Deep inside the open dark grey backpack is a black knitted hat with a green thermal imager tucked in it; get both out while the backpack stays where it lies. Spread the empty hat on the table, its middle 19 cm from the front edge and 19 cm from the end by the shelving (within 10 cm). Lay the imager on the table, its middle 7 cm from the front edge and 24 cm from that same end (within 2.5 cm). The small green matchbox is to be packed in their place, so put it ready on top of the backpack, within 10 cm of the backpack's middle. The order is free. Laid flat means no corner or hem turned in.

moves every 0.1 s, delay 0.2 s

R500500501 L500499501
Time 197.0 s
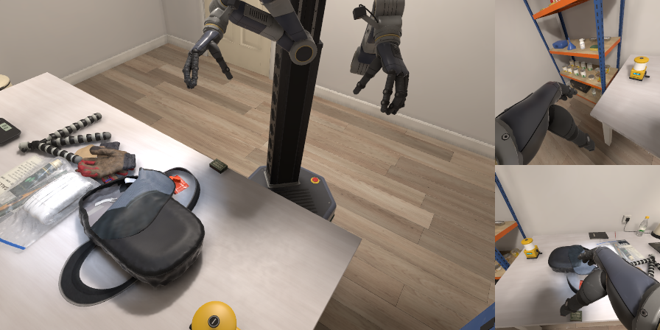C544 R478612456529577443418489444096t515488623i521606624m504606625r487607622l472604602e549614516 L582609426467591475466513593096t515512623i521394624m504394625r487393622l472396602e606625512

hold
Ri501500500r500489501l500498501
Ri502500500m501500500r500458494l502476507
Rm502500500r502436467l506446496
Rm502500500r503448447l507438468
Ri501500500r502475456l504461454
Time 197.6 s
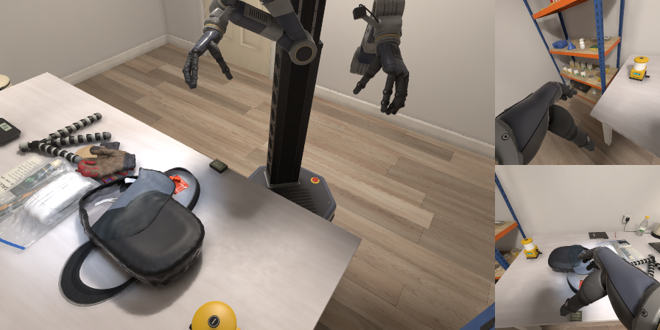C544 R478613456529577443418489444096t515488623i523605624m505606625r488564615l474578609e549614516 L582608426467591475466513593096t515512623i521394624m504394625r487393622l472396602e606625512

Rl502488462
Rl500500484
Rr500501495l501500495
R494496497499499500500r500500498 L493498499498502500500
R484490491497496500500r500500498 L481494496495505499500
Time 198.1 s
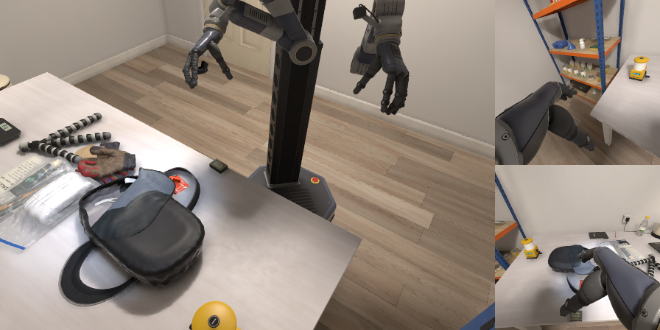C544 R478613456529577443418489444096t515488623i524605624m506606625r490539570l478538561e549614516 L582608426467591475466513593096t515512623i521394624m504394625r487393622l472396602e606625512

R473485484495494501500r500500498l500501499 L468490491493507498500
R464482479494492501500r500500498 L458487487491510498500
R460480476493491501500r500501499 L453486486489511498500
R460478475493491501500r500501499 L453486486488511498500
R462477476493492501500 L454485487489512498500
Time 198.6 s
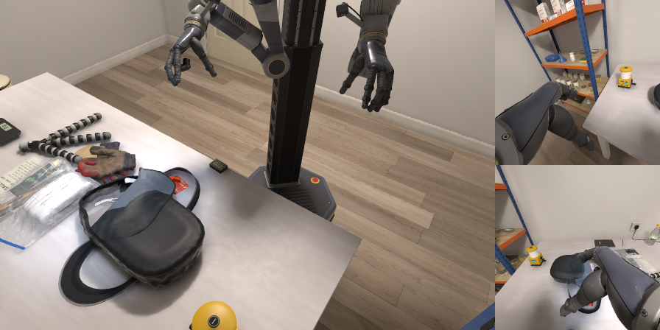C544 R465605448534572440424484437096t515488623i524605624m506606625r490539567l479539560e527624510 L567604421466589469479525594096t515512623i521394624m504394625r487393622l472396602e604624509

R463476476493492501500 L455485487489512498500
R462477476493492502500 L456486487488511499500
R462478476492491502500 L456486486488511499500
R462478476492491501500e455483484 L455486486489512498500
R462478476493492501500 L455485486489512498500
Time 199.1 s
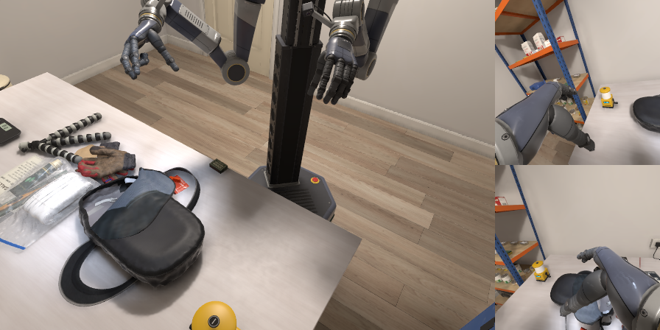C544 R442592432545564438438473427096t515488623i524605624m506606625r490540566l479539560e488621494 L538595411462582457503547588096t515512623i521394624m504394625r487393622l472396602e596620500

R462478476493493501500 L456485487489511499500
R463478475493492501500 L456486486489511499500
R463478475493492502500 L456486486489512499500
R462478476492492502500 L456485486489511499500
R463479477493492501500 L458486486489511498500
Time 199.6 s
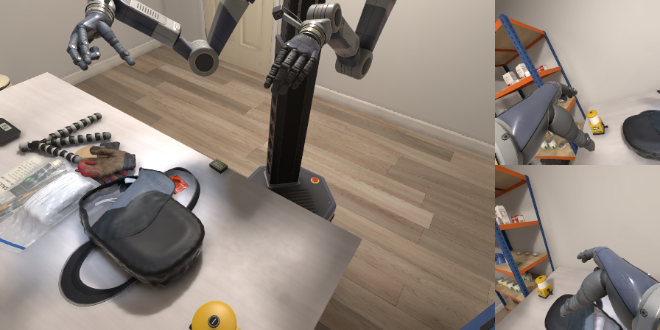C544 R421580417555557439452462421096t515488623i524605624m506606625r490540566l479539560e465607484 L512587402454574451523563574096t515512623i521394624m504394625r487393622l472396602e588614490

R465480478494493501500 L460487487489511498500
R468482480494494501500 L462487487490510499500
R474485483494495501500 L460486487490510499500
R481488488496496501500 L461486487490510499500
R491494495 L467489489491509499500
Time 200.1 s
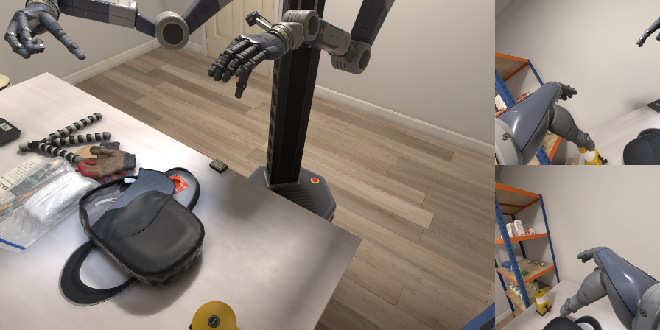C544 R403570405563550441464452420096t515488623i524605624m506606625r490540566l479539560e448582478 L488580394447566447539575554096t515512623i521394624m504394625r487393622l472396602e581602478

R498498500 L477492492494507500500
L490495496497503500500
hold
hold
hold
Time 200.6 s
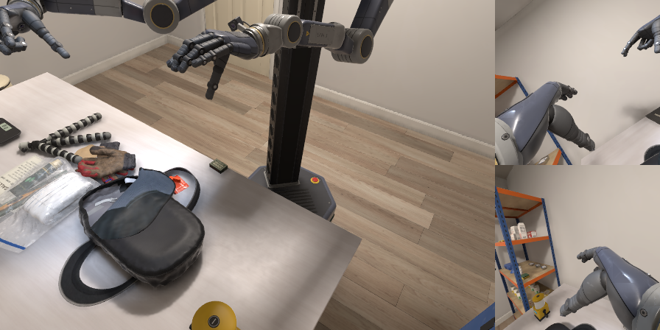C544 R400568403564550441465451420096t515488623i524605624m506606625r490540566l479539560e445575477 L477576390443562446545579542096t515512623i521394624m504394625r487393622l472396602e578593471

R502499502
hold
L502499502
L503498503
hold
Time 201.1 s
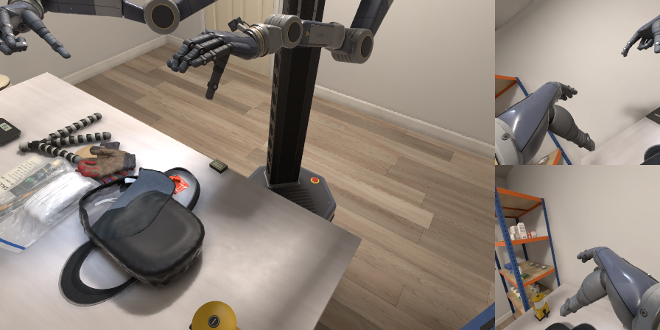C544 R400568403563550441465451420096t515488623i524605624m506606625r490540566l479539560e445575477 L477576390443562446545579542096t515512623i521394624m504394625r487393622l472396602e578593471

hold
hold
hold
Re501496495
Re502494490
Re503493488
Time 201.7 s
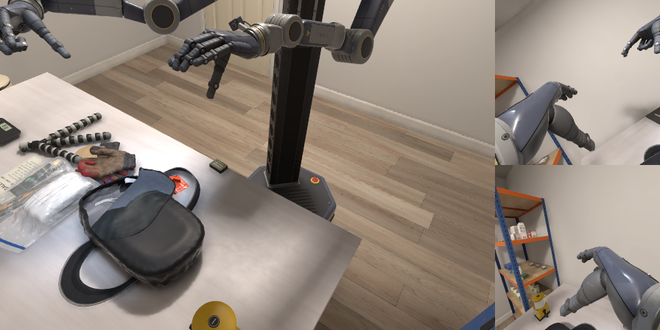C544 R400568403563550441465451420096t515488623i524605624m506606625r490540566l479539560e446575477 L477576390443562446545579542096t515512623i521394624m504394625r487393622l472396602e578593471

Re502492489
Re502492490
Re502491489
Re501491491
Re501490492
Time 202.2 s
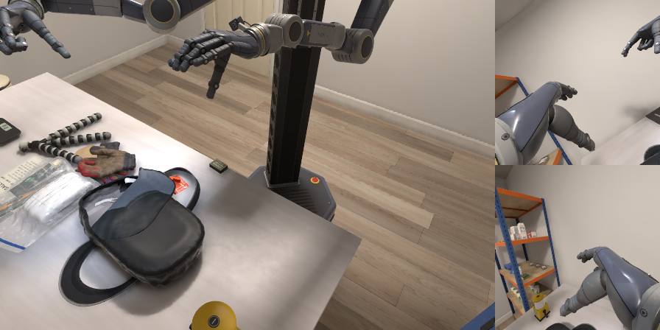C544 R400568403564550441465451420096t515488623i524605624m506606625r490540566l479539560e448572470 L477576390443562446545579542096t515512623i521394624m504394625r487393622l472396602e578594472

Re501489492
Re501488492 L501499502
hold
hold
hold
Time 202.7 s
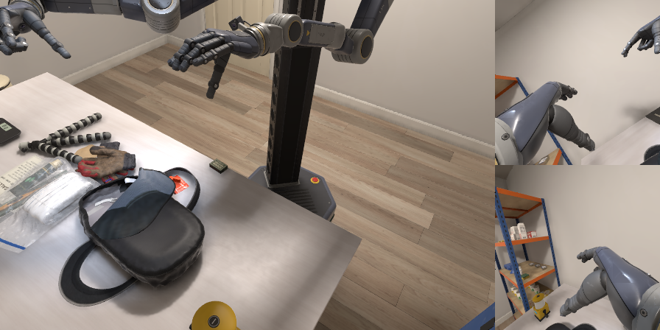C544 R400568403564550441465450420096t515488623i524605624m506606625r490540566l479539560e449568465 L477576390443562446545579542096t515512623i521394624m504394625r487393622l472396602e578593472

hold
Re499494499
Re499490496
Re500490496
Re499490497
Re499488497
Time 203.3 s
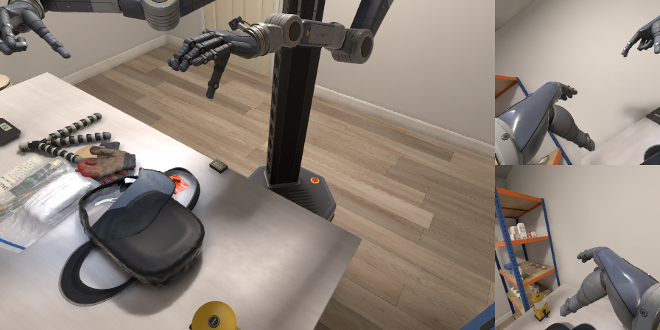C544 R400568403564550441465451420096t515488623i524605624m506606625r490540566l479539560e450565464 L477576390443562446545579542096t515512623i521394624m504394625r487393622l472396602e578594472

Re500487497
Re498489499
hold
hold
hold
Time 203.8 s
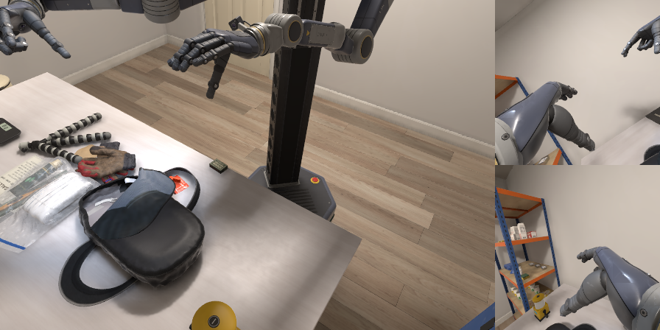C544 R400568403564550441465451420096t515488623i524605624m506606625r490540566l479539560e450560462 L477576390443562446545579542096t515512623i521394624m504394625r487393622l472396602e578593472

R502499502 L501500501
R502502502e498500502 L501503501e498502500
R502506501e498504502 L501506502e498506500
R502509501e498509503 L501510502e499509499
R501512502e498513503 L501512502e499512499
R501515502e498517503 L502515501e499515499
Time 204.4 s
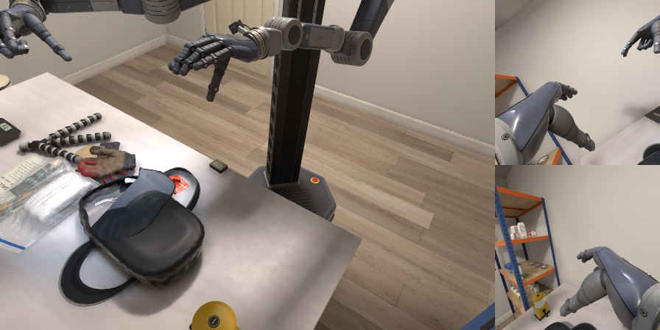C544 R400571403564550441465451420096t515488623i524605624m506606625r490540566l479539560e450562461 L477579390443562446545579542096t515512623i521394624m504394625r487393622l472396602e578596472

R502518502e498520503 L502518501e499518499
R502521502e498522502 L501520501e499519500
R502523501e498523503 L501523502e499521500
R502526501e498524503 L501526502e499522501
R502524502e498523503 L501524502e499521501
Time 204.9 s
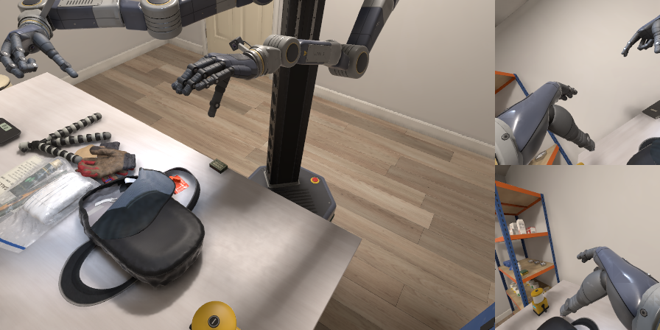C544 R400583403564550441465451420096t515488623i524605624m506606625r490540566l479539560e450573462 L477591390443562446545579542096t515512623i521394624m504394625r487393622l472396602e578607472

R502520502e498521503 L501520502e499519500
R502517502e498520503 L501518502e499518499
R502518502e498520503 L502519501e499518499
R502517502e498519503 L502517501e499518499
R501518501e498519503 L501518501e499518499
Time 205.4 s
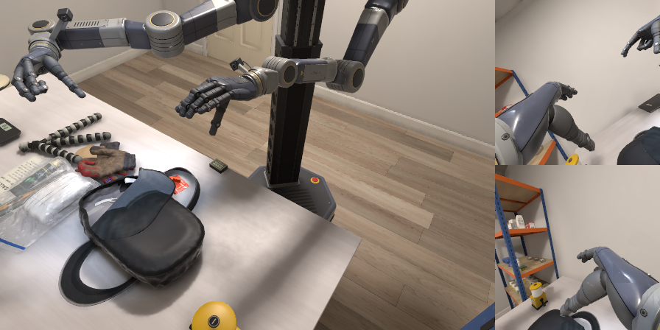C544 R400594403564550441465451420096t515488623i524605624m506606625r490540566l479539560e450583462 L477602390443562446545579542096t515512623i521394624m504394625r487393622l472396602e578617472

R501520501e498520503 L501520501e499519499
R502519502e498521502 L501519502e499519500
R502517502e499520502 L501518502e498518500
R502517501e498519502 L501517502e498518499
R502519501e498520503 L501520501e499519499
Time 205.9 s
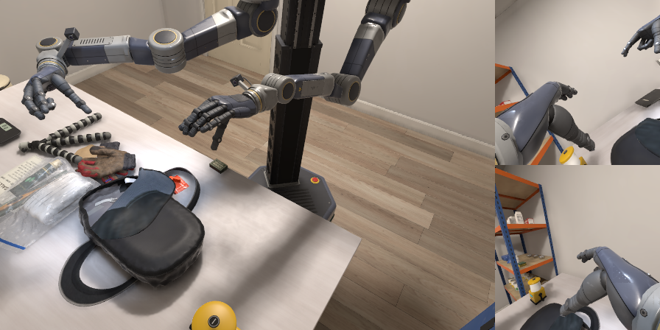C544 R400606403563550441465451420096t515488623i524605624m506606625r490540566l479539560e450596462 L477614390443562446545579542096t515512623i521394624m504394625r487393622l472396602e578630472

R502520502e498521503 L501519501e499519499
R501521502e498521503 L501520501e499519500
R501520502e498521503 L501520502e499519500
R502518502e499520502 L501520502e499519500
R502518501e499520502 L501518501e499518499
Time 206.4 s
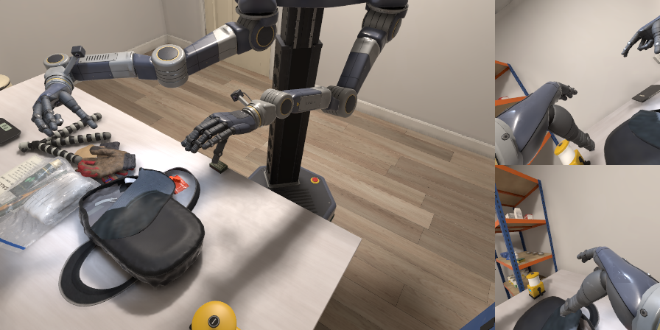C544 R400618403564550441465451420096t515488623i524605624m506606625r490540566l479539560e450608462 L477626390443562446545579542096t515512623i521394624m504394625r487393622l472396602e578641472

R502518501e498520502 L501518501e499518499
R501518501e498520502 L501518501e499518499
R501519502e498520502 L501520502e499519500
R502519502e498520502 L501519502e499519500
R502518502e499520502 L501518501e499519500
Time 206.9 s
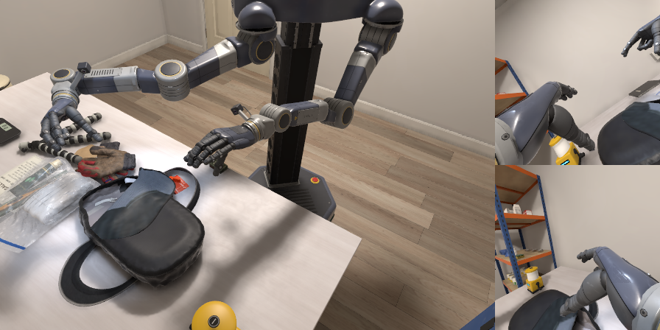C544 R400627403563550441465451420096t515488623i524605624m506606625r490540566l479539560e450616462 L477635390443562446545579542096t515512623i521394624m504394625r487393622l472396602e578650472

R502519501e498521502 L501519501e499519499
R501520501e498521503 L501521501e499520500
R501520501e498521503 L501520501e499520500
R501519501e499521502 L501520502e499520500
R502519501e499521502 L501519502e500519499
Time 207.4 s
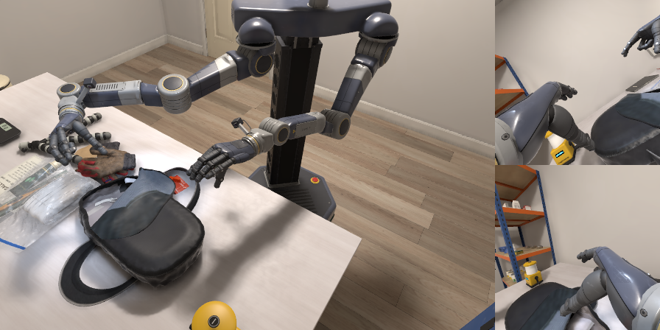C544 R400640403564550441465451420096t515488623i524605624m506606625r490540566l479539560e450630462 L477648390443562446545579542096t515512623i521394624m504394625r487393622l472396602e578664472

R502519502e499520502 L501519501e499518499
R502518502e499520502 L501518501e499518499
R501518501e498520502 L501519501e499519500
R501519501e498520502 L501519501e499519500
R501519501e499520502 L501519501e499519500
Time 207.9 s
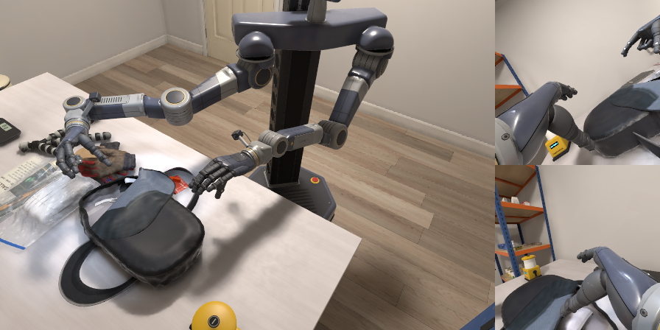C544 R400650403563550441465451420096t515488623i524605624m506606625r490540566l479539560e450639462 L477658390443562446545579542096t515512623i521394624m504394625r487393622l472396602e578673472

R502519502e499521502 L501519501e499519500
R502519502e499521502 L501519501e499519499
R501518501e499520502 L501519502e499519499
R501516501e498519502 L501517501e499518499
R501514501e499518502 L501514501e499517498
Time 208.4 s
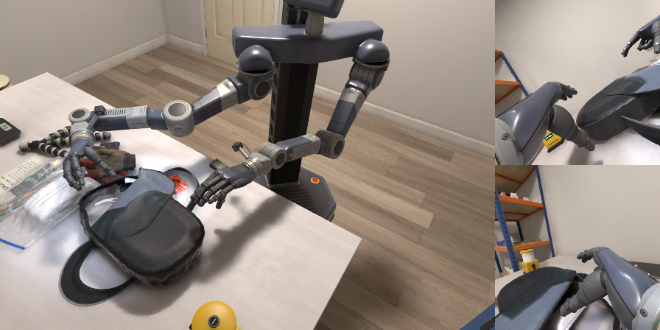C544 R400662403564550441465451420096t515488623i524605624m506606625r490540566l479539560e450652462 L477670390443562446545579542096t515512623i521394624m504394625r487393622l472396602e578686472

R501511501e499515501 L501510501e499514498
R502507501e499510501 L501507501e499509499
R502504502 L501505501e499504500
Le499501501
hold
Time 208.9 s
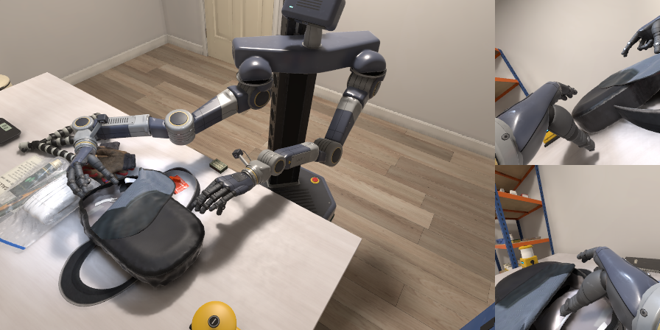C544 R400668403563550441465451420096t515488623i524605624m506606625r490540566l479539560e450659462 L477676390443562446545579542096t515512623i521394624m504394625r487393622l472396602e578693471

hold
Rt500505501i500492501m500495500 L497503495500503500500t500496501i500505501m500505500r500505500l500503502
R501500500 L495507489500506500500
R501501500500500499500m500495500 L495507486500506501500i500506501m500505500r500505500l500503502
R502501501501500499500t500505500m500495500 L495507487500505501500t500493500i500506500m500505500r500505500l500504502
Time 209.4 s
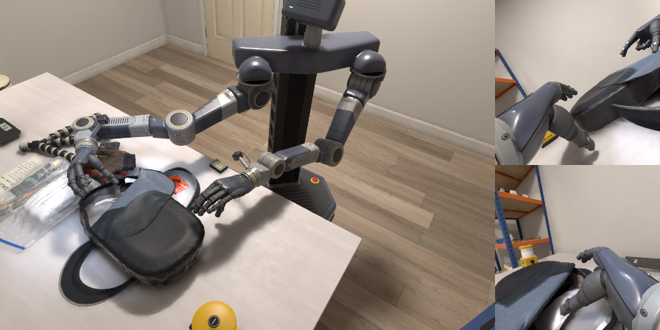C544 R400668403563550441465451420094t515492624i524599625m506603625r490540566l479539560e450659462 L476678388440562449547579540096t515509624i521399625m504397625r488397622l472398604e580690467

R501500501t500506501i500498500m500498500 L496505490500503500500t500494500m500505500r500505500
Rt500513502i500494501m500495500r500500498l500500498 L497503494500502500500t500494500i500504500m500505500r500505500l500503502
R501499501500500499500t500501500i500501500m500498500r501500500l501500500 L496503498t500495500i500505500m500505500r500505500
R501500501501501499500i500502500r500500501 L497506496501501500500t500494500i500505500m500505500r500505500l500502501
R501500501501501499500t500494499r500500501l500500501 L495508496t500494500i500504500m500505500r500505500l501505502
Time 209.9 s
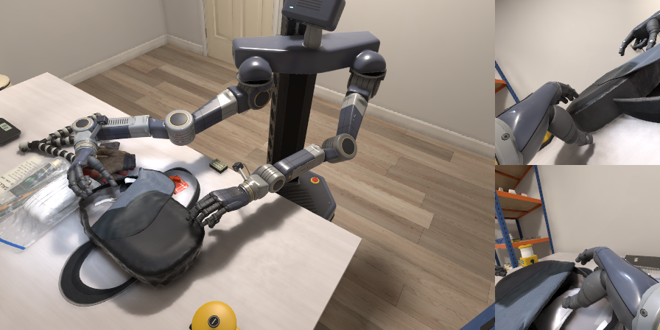C544 R400669403564550442464452420078t515502625i524594626m506597625r490540565l479539559e450659462 L473681382437562452549579537081t515501624i521406625m504405625r488404622l472403606e584675457

R502501500501500499500 L496504492t500494500i500505500m500505500r500505500l500505502
R502501500502500499500 L494505494t500494500i500505500m500505500r500505500
R501501500502500498500 L494500496499500500500t500495500i500505500m500505500r500505500l500504501
R501501500501500498500 L496497500t500495500i500505500m500505500r500505500l500507501
R502501500501500498500 L499498502t500495500i500505500m500505500r500505500
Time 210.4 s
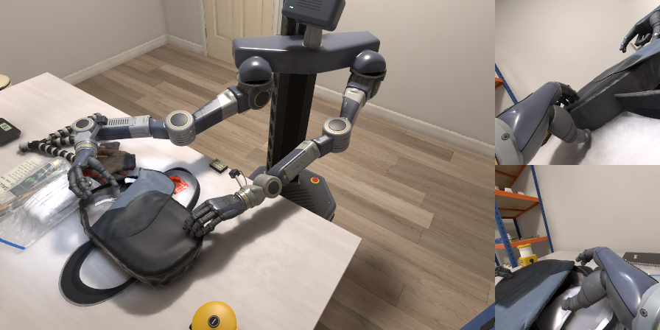C544 R400669403565550442463455419086t515496624i524597626m506597625r490540566l478539560e450660461 L470684378437562453549579537066t515493624i521413625m504411625r488411622l472409608e577662457

R502501500502501498500 Li500505500m500505500r500505500l500506500
R502501499502501498500 Li500505500m500505500r500505500l500505500
R501501499502500498500 Lt500495500i500505500m500505500r500505500l500505500
R501501500502500498500 Li500505500m500505500r500505500l500505500
R501501500502501498500 Lt500495500i500505500m500505500r500505500l500505500
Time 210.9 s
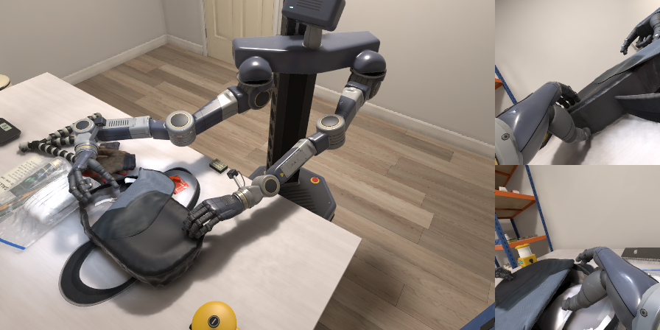C544 R400671401567549444460460417086t515496624i524597626m506597625r490540566l478539560e450660462 L469683378437561453549579537057t515491624i521420625m504418625r488419622l472419609e573660459

R502502499503501498500 Lt500499500i500505500m500505500r500505500l500505500
R502502499503500498500 Li500505500m500505500r500505500l500505500
R501501500502500498500 Li500505500m500505500r500505500l500505500
R501501500502501498500 Li500506500m500505500r500505500l500505500
R501502500502501498500 Li500506500m500506500r500505500l500505500
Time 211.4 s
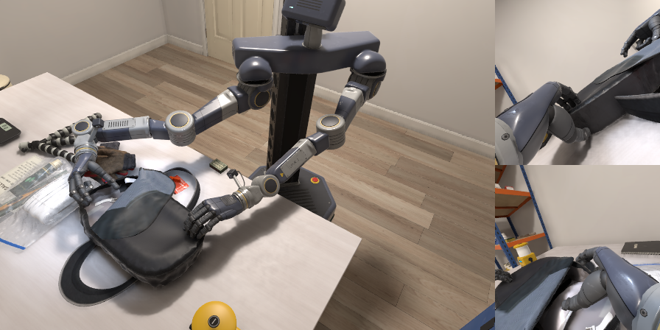C544 R400672401568549446458466416086t515496624i524597626m506597625r490540566l478539560e450660462 L469683378437561453549579537052t515492624i521425626m504424626r488424622l472427609e573660459

R502502499502501498500 Li500507499m500506499r500506500l500505500
R502502499503501497500 Li500507499m500506499r500506500l500505500
R502502499503500497500 Li500507499m500506499r500506499l500505500
R501501499502500498500 Li500505500m500505500r500507499l500506500
R501501500502501498500 Li500505500m500505500r500507499l501506500
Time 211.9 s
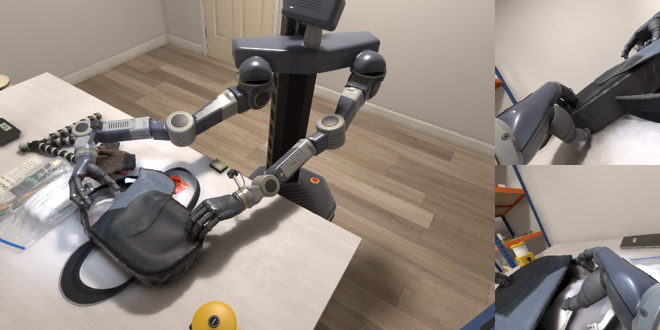C544 R401674400570548447455472415086t515496624i524597626m506597625r490540566l478539560e450660462 L469683378437561453549579537046t515492624i521432625m504431625r488430622l472435609e573660459

R501502500502501498500 Li500506500m500505500l501506500
R502502499502500498500 Li500507499m500506499r500506500l500506500
R502501499503500498500 Li500507499m500506499r500506500l500506500
R501501500503501498500 Li500508499m500506499r500506499l500506500
R501501500502501498500 L502500502m500505500r500508499l501506500
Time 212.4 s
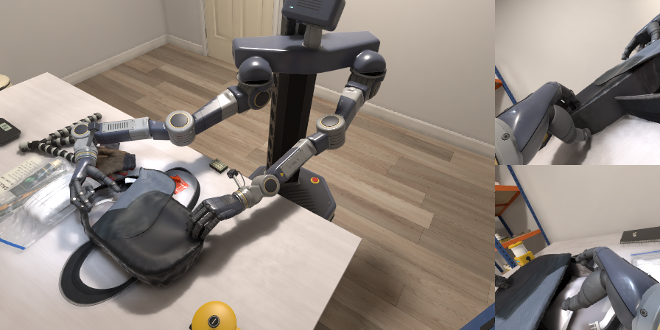C544 R401675399572548449454478414086t515496624i524597626m506597625r490540566l478539560e450660462 L468683378437561453549579537041t514493624i521437626m504437625r487436623l472443610e573660459

R502501500502500498500 L502500502500500500500i500507499m500505500l501507499
R501501500502500498500 Li500508499m500506499r500507499
R501501500502501498500 Lm500506499r500507499
R501501500502501498500 Li500508499m500506499r500507499
R502501499501500498500 Li499508499m500506500r501507499
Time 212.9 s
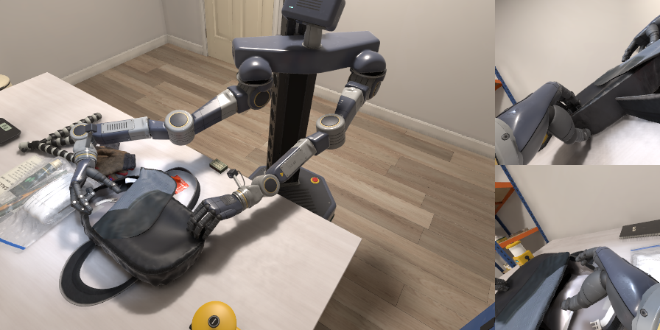C544 R400676398573547450452483414086t515496624i524597626m506597625r490540566l478539560e449660463 L468682378437561453549579537036t514493624i522442626m504443626r487442623l472450609e573660459

R502501500501500498500 Li499508498m500506499
R502501500 L502499502i499509498m500507499r501503499
R502501500502501499500 L502497502i500505499m500507499
R502500500502501499500 L502495502t501482499i499507498m500504498r500504498
R502500500501500499500 L503494502t502467495i498514494m501508495r500505498
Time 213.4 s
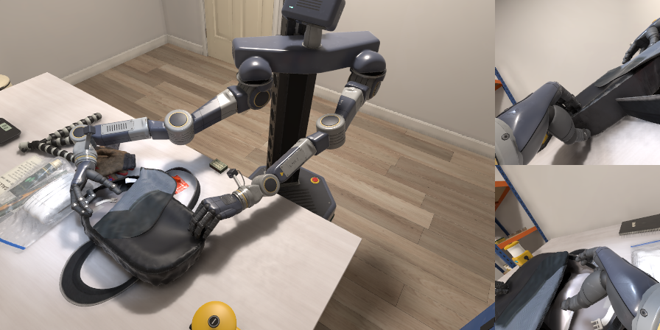C544 R401678398574546451451487414086t515496624i524597626m506597625r490540566l478539560e449660463 L468682378437561453549579536031t515494624i521447626m504448627r487444623l473451609e573660459

R501500501501500499500 L503493502t503455489i498521490m501512493r501506497
R501499501m500501500 L502492501t503458488i498521490m501513494r501506497
Rm500501500 L502492501i499518491m501511496
R502500501 L503493502t503471489
R502500501500500499500l501499500 L503495502t503469488r500501500
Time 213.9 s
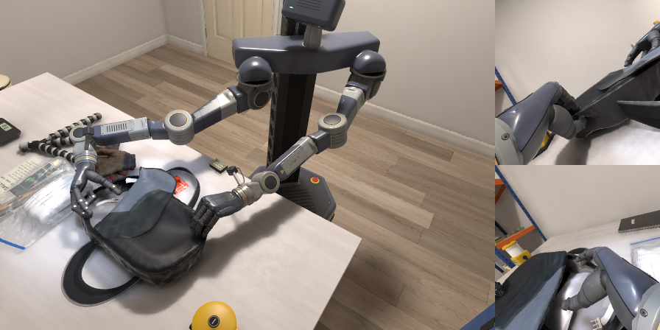C544 R401678397575546451450490414086t515496624i524597626m506597625r490540566l478539560e449660463 L468679378437562453549579537001t516471623i520456623m503454624r488450620l473451609e574658458

Lt503468487
Lm500508495
hold
R502500501501501500500 Lr500501500
R507506497502501500500
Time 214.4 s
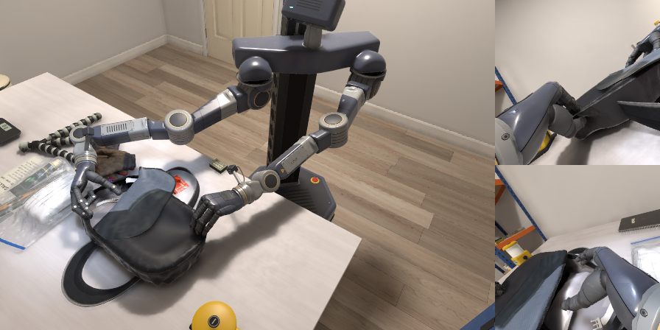C544 R401678397575545452450490414086t515496624i524597626m507597625r490540566l479539560e449660463 L468678378437561453549579537000t516470623i521455624m505455625r488451620l473451609e575657458

R513512493503502499500
R515513491504502499500m499501500l500501500 Lr500502499
R516512490504501498500
R518508489
R521504487500500498500
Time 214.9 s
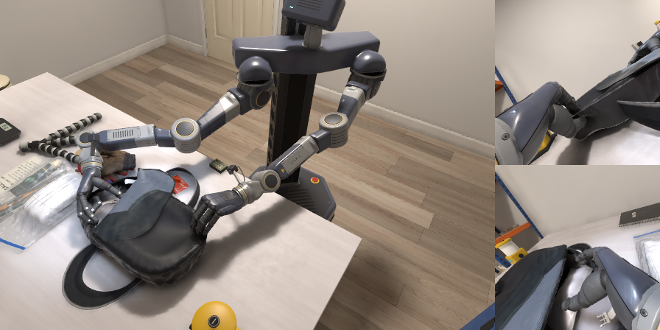C544 R406683393574547451447495415086t515496624i524597626m506597625r490540566l479539559e456664455 L469678377437561453549579537000t516470623i521455624m505455625r488452620l473451609e575657458

R522500486
R522498486499499498500
R522498486499499498500e517499486
R522497485499499498500e517499487
R523497485498499500500
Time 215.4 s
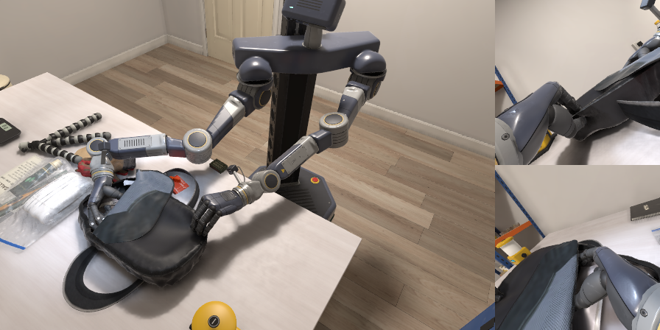C544 R417684386575545451447496415087t515496624i524597626m506598625r490540566l479539559e467667446 L469678377437562453549579537000t516470623i521455624m505455625r488452620l473451609e575657458

R523498485m501500500
R523499485498498501500l500499500
R520501487498498502500t501501500
R515506492497497504500
R510510495496497505500
